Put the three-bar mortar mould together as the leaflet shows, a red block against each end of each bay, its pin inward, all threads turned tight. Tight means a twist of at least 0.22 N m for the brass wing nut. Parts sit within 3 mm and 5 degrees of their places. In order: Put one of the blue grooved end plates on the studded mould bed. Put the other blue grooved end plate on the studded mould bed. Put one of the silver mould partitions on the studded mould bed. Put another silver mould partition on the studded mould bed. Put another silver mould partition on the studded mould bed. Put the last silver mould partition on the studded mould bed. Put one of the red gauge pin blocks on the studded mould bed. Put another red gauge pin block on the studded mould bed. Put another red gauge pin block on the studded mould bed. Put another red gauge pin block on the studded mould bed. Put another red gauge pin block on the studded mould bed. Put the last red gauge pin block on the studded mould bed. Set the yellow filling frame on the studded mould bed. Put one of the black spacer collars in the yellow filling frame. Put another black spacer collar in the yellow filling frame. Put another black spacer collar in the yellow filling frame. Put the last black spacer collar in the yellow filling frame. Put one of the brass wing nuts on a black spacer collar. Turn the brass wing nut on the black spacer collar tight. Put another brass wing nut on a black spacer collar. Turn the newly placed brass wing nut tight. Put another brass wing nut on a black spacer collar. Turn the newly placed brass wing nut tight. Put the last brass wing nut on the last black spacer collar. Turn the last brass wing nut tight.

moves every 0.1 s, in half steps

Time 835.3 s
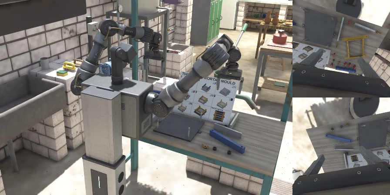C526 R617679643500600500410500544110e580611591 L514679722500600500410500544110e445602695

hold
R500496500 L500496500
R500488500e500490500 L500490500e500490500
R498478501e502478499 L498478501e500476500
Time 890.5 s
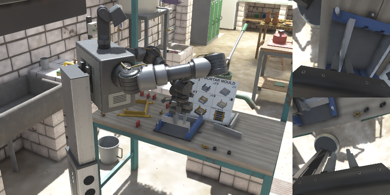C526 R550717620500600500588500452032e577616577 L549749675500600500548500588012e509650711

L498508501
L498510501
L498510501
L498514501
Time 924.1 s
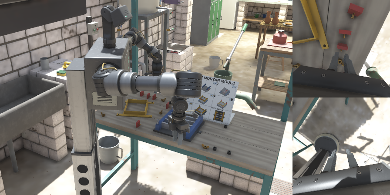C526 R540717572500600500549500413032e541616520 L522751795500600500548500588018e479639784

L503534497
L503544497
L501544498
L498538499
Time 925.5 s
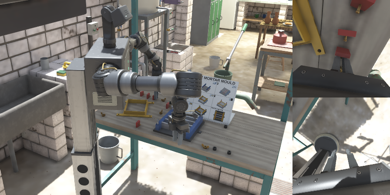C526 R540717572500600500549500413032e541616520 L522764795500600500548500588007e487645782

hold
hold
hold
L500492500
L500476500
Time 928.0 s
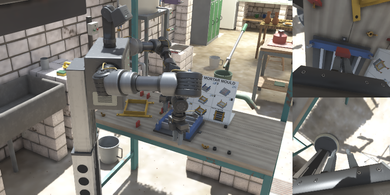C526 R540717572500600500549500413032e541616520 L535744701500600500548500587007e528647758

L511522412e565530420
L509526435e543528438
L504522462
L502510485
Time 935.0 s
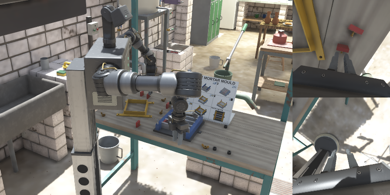C526 R540717572500600500549500413032e541616520 L511758801500600500538500592018e475639785

L500538500
L498530501
L498520501
L496510501
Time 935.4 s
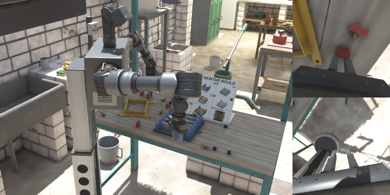C526 R540717572500600500549500413032e541616520 L511764801500600499538501592018e479643784

hold
L498500501
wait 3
L499500498500500500482
hold
hold
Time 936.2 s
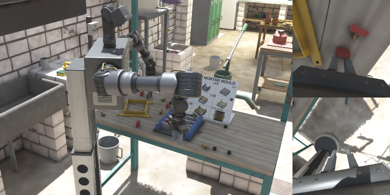C526 R540717572500600500549500413032e541616520 L510764801500600500538500592015e479643784

hold
hold
hold
L500490500
L500476500
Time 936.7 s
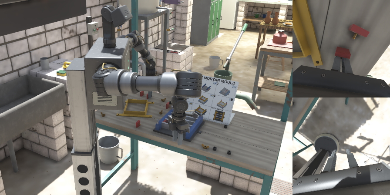C526 R540717572500600500549500413032e541616520 L510764801500600499538500592007e479643784

L500456500
L500438500
L506428484
L517424456
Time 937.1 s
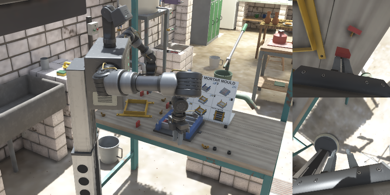C526 R540717572500600500549500413032e541616520 L511752800500600500538500592007e471637785

L529434432500502500500
L537448415500504500500
L542462405
L544470403501504502500
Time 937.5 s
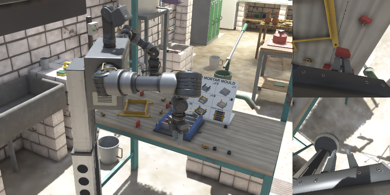C526 R540717572500600500549500413032e541616520 L518741784501600500540500592007e469634785

L542476403
L543480401498504501500
L543486401
Re499500498 L542488399500504500500e571510486
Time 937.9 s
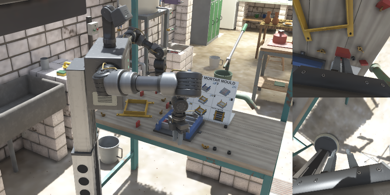C526 R540717572500600500549500413032e541616520 L526737766500600500542500591007e479637784

L542492399500504500500e580508482
L543494401500504500500
L541500399
L542502399498504501500
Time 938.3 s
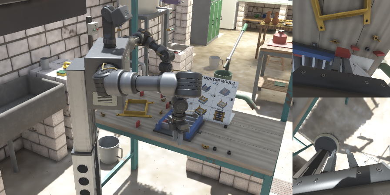C526 R540717572500600500549500413032e541616520 L536736742500600500544500590007e497639779

L542508399498504501500
L541516401500504500500
L538526406e593522439
L537536415500502500500
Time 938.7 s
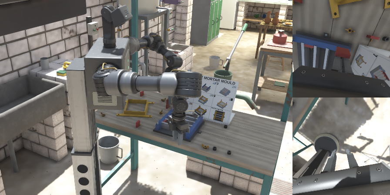C526 R540717572500600500549500413032e541616520 L545739722500600500547500588007e516644768

L529544434
L516548460498502501500
L506536484
L501518496
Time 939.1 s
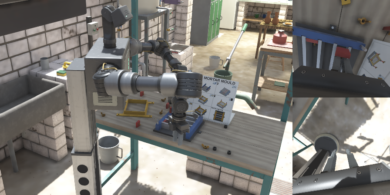C526 R540717572500600500549500413032e541616520 L549749712500600500548501588007e525650760

hold
hold
hold
L500504500
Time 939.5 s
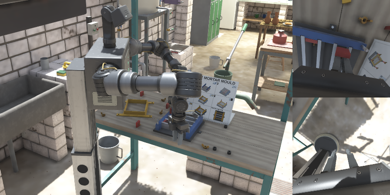C526 R540717572500600500549500413032e541616520 L549749712500600499548501588007e525651760

L500508500502498499500
L500512500
L500512500
L500512500
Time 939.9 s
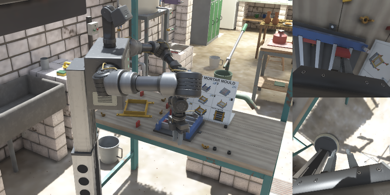C526 R540717572500600500549500413032e541616520 L549752712500600500547500588007e526652759

L500510500
L500506500
hold
hold
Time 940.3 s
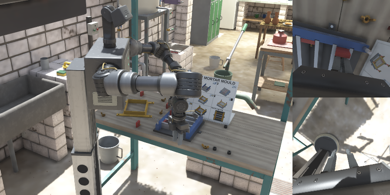C526 R540717572500600500549500413032e541616520 L549753712500600500547500588007e526653759

L498514501
L498528501
L498534501
L500532500
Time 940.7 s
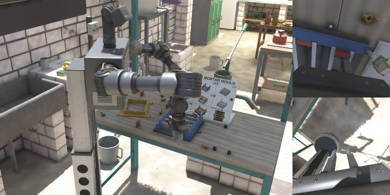C526 R540717572500600500549500413032e541616520 L549758712500600500547500588007e525656758

L500522500
L498512501
L498504501
hold
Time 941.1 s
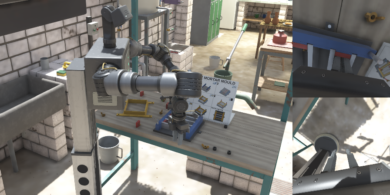C526 R540717572500600500549500413032e541616520 L549761712500600500547500588007e525658757

hold
L500500500500500500510
L500500500500500500507
hold
hold
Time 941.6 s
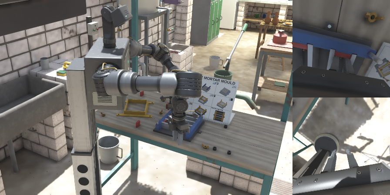C526 R540717572500600500549500413032e541616520 L549761712500600500547500588013e525658757

hold
hold
L499488498
L501464498
L501436502e501460512
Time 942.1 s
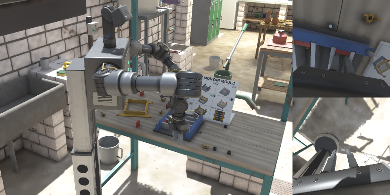C526 R540717572500600500549500413032e541616520 L549757712500600500547500588014e525656758

L497414505e497446519
L485416527e473446539
L466442563e441456558
L451468593501502502500
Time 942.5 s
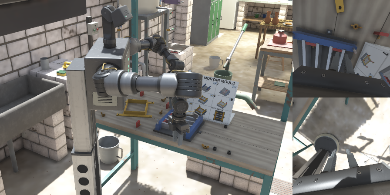C526 R540717571500600500549500413032e541616520 L545742721500600500547500588014e519646766

L447484602
L446492604500504500500
L445496602
L447496602500502500500
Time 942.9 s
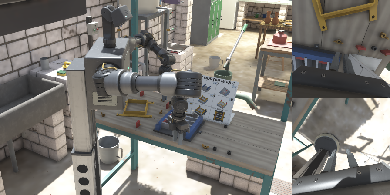C526 R540717572500600500549500413032e541616520 L535740740500600500549500587014e498641778

L447498602500502500500
L447502602500502500500
L447504602500502500500
L449506601500502500500
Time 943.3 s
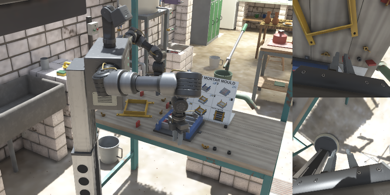C526 R540717572500600500549500413032e541616520 L522741764500600500550500586014e479637784

L447508602
L449508599500502500500
L447510600502504499500
L447514602
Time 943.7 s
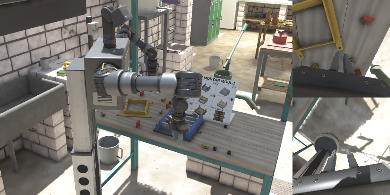C526 R540717572500600500549500413032e541616520 L511743785500600500552500585014e466634786

Re501500502 L447516602e467498501
L448520597500502500500
L452524594
L457528578
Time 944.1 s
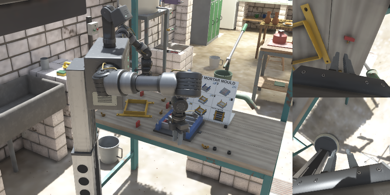C526 R540717572500600500549500413032e541616520 L501747805500600499553500585014e462633786

L472530556502502499500
L484524533
L494512514
hold
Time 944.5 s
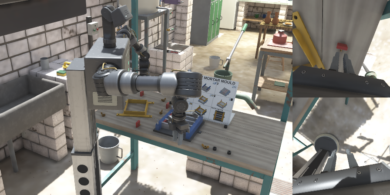C526 R540717572500600500549500413032e541616520 L498752812500600500554500584014e465635786

hold
hold
hold
hold
L501502498
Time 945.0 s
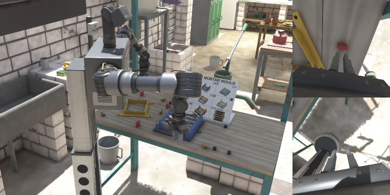C526 R540717572500600500549500413032e541616520 L498751811500600500554500584014e465635786

hold
hold
hold
L500514500500500500504
L502530499
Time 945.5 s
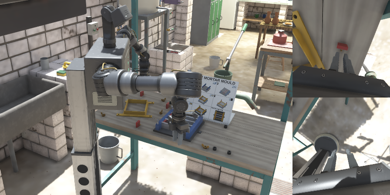C526 R540717572500600500549500413032e541616520 L498752811500600500554500584014e466635786

L503542497
L504544499
L499540498
L498530501
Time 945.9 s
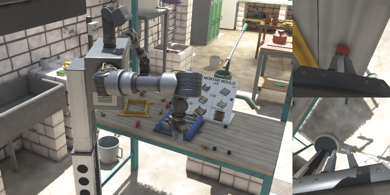C526 R540717572500600500549500413032e541616520 L498762811500600500554500584018e473640785

L496518501
L494510502
hold
hold
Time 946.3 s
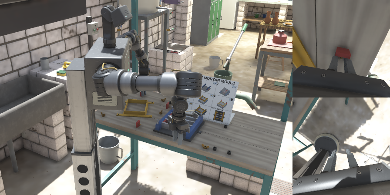C526 R540717572500600500549500413032e541616520 L497764811500600500554500584018e475642784

hold
L500500500500500500482
hold
hold
hold
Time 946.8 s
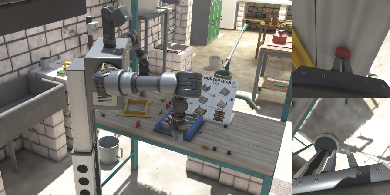C526 R540717572500600500549500413032e541616520 L498764811500600500554500584007e475642784

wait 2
L500490500
L500474500
L499454498
L501434496500502500500
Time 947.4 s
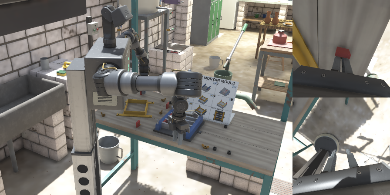C526 R540717572500600500549500413032e541616520 L498760811500600500554500584007e471638785

L510426476500514500500
L526432445500534500500
L542448418500552500500
L548464406499560502500
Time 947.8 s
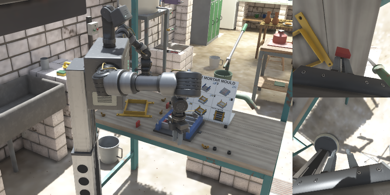C526 R540717572500600500549500413032e541616520 L502746801501600501571499571007e461632786

L551474401499562502500
L553480398498564501500
L551482399499564498500
L548484397500564500500
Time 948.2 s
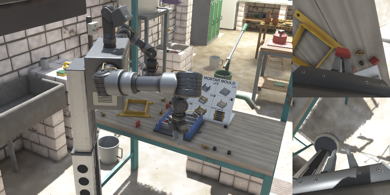C526 R540717572500600500549500413032e541616520 L512742783500600500593500537007e466633786

L550486397500564500500
L552488396500564500500
L551492399498564501500
L551492399498564501500
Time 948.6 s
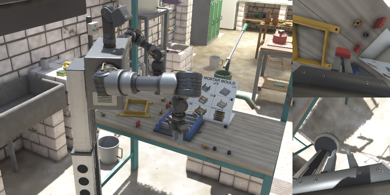C526 R540717572500600500549500413032e541616520 L522739762500600500600500491007e478637784

L550494397500564500500
L550494397500564500500
L549496399500564500500
L551496399500566500500
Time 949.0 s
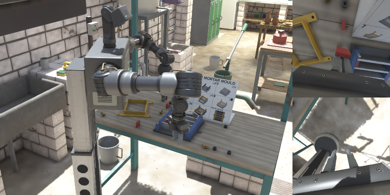C526 R540717572500600500549500413032e541616520 L534738738500600500581500442007e497644778

L551498399500564500500
L550500397500564500500e605512438
L550502397500564500500e605500431
L549502399500564500500e601492424
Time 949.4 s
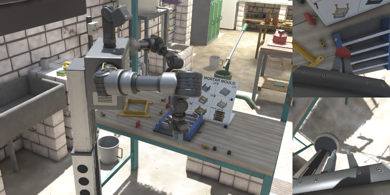C526 R540717572500600500549500413032e541616520 L545738717500600500546500411007e519647766

L549504399500564500500e595490417
L549506401499562498500e585500410
L551510399499564498500e575506411
L549514399499564498500
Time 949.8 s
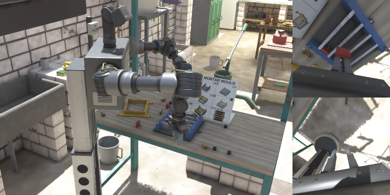C526 R540717572500600500549500413032e541616520 L556740696500600500501500400007e538646747

L549518401500562500500
L545524409500558500500
L539530423499548498500
L526536445499534498500
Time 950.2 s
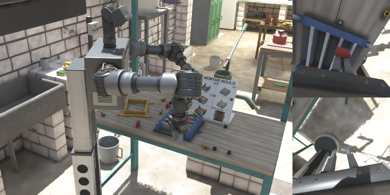C526 R540717572500600500549500413032e541616520 L564744678499600500464500407007e548650728

L513528472499520498500
L504514491
hold
hold
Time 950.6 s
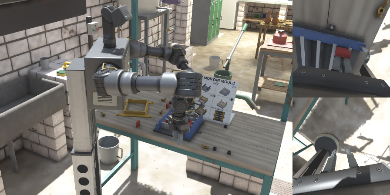C526 R540717572500600500549500413032e541616520 L567749673500600500452500412007e550653723

L500498500
hold
L500502500500498500500
L497506503498496501500
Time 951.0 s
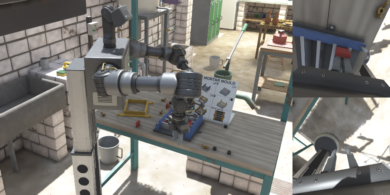C526 R540717572500600500549500413032e541616520 L567750673500600500453500412007e550653723

L497510503
L498512501
L500512500
L500512500
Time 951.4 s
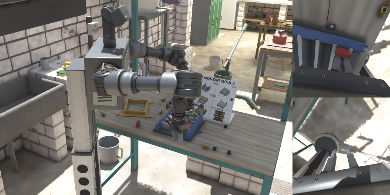C526 R540717572500600500549500413032e541616520 L567752673500600499454500411007e549655724

hold
hold
hold
hold
hold
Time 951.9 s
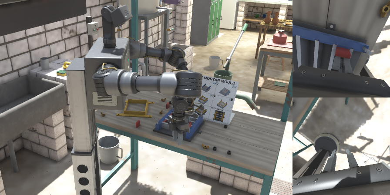C526 R540717572500600500549500413032e541616520 L567753673500600499454500411007e549655723

L499514498
L499528498
L500534500
L502532499
